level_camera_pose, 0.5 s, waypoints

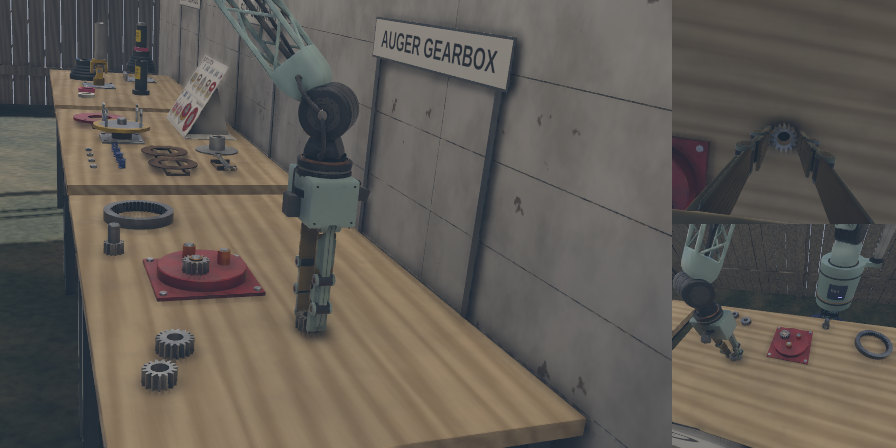R 7 511 1174, 0 100 0, 37 0 -93, 49. Camera 546, 3 29 96, 100 -10 0
R502628543500600500537500407049

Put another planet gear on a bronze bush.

R485618563500600500533500406039
